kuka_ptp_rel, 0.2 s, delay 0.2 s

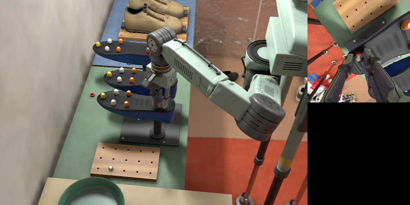R joints -86 111 68 126 -120 -94 77, 554 94 960, 0 0 -100, 85 -53 0, 22. Torso joints 600. Base. Camera 467 1027 1869, 9 -71 -70, -99 -12 0

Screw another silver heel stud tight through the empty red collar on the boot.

PTP_REL {A1 -0.17, A2 0.15, A3 0.05, A4 0.11, A5 -0.03, A6 0.30, A7 -23.79}
SET_torso({t1 0.9})
